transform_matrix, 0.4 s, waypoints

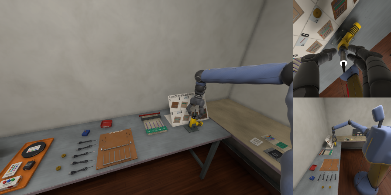R 770 -642 952, -1 0 -100, -80 -60 1, 32, tips 0 -28 177, 15 26 178, -15 27 178. Base. Head -16 27. Camera 144 -34 1523, 86 -24 -46, -27 -96 0
matrix: 0.604 -0.797 -0.005 0.770 -0.797 -0.604 -0.002 -0.642 -0.002 0.006 -1.000 0.952; gripper: 0.032; thumb: 0.000 -0.028 0.177; index: 0.015 0.026 0.178; middle: -0.015 0.027 0.178
base: 0.000 0.000 0.000
head: -0.277 0.469

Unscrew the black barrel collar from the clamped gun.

matrix: -0.155 -0.988 -0.010 0.771 -0.988 0.155 0.000 -0.644 0.002 0.010 -1.000 0.952; gripper: 0.033; thumb: 0.000 -0.029 0.177; index: 0.015 0.027 0.178
